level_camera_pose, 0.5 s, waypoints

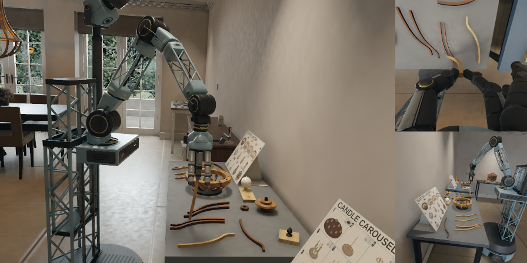R 24 410 1200, 0 100 0, 3 0 -100, 6, tips 0 -16 176, 30 113 166, 0 13 178, -30 113 166. Base. Camera 674, 1 20 98, 100 -5 0
R506603550500600500503500400006t500500500i500500500m500500500r500500500 B500500500

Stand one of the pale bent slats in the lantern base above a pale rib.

R501582596500600501502501400000t500502499m500496499
